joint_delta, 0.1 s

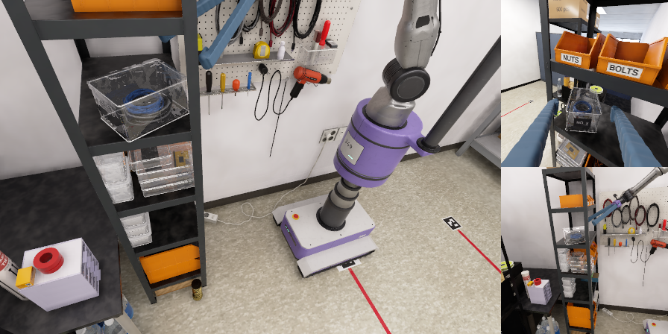R joints 25 15 110 -94 -42 66, 876 -93 775, 80 37 -47, 42 -91 1, 176. Torso joints 238. Camera 1006 697 1119, -31 -62 -72, -93 35 10

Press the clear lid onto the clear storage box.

R510451541467517540500
